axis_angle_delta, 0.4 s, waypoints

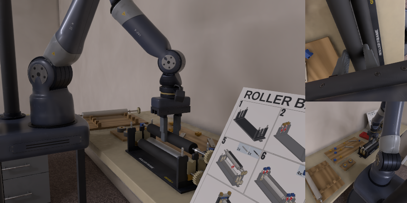R 344 -306 91, -1 0 -100, -100 0 1, 32. Base. Camera -94 -979 337, 48 86 -17, 87 -49 0

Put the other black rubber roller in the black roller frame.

position: -0.1 0.0 -0.7; rotation: -0.11 -0.03 0.99 0.5; gripper: 1.9
base: 0.0 0.0 0.0
